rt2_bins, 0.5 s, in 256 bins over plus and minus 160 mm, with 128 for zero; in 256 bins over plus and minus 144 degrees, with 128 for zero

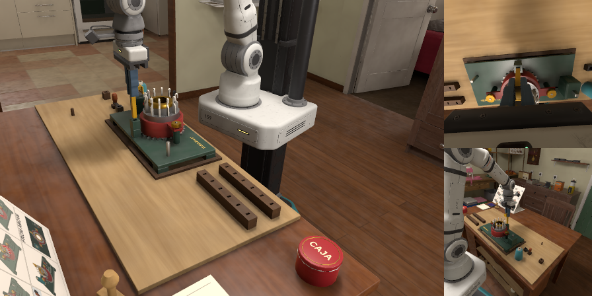R 498 -16 176, 0 0 -100, -26 -97 0, 9. Camera 1035 734 527, -67 -55 -49, -65 75 5

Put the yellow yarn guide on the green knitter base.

0 127 128 119 128 128 128 255
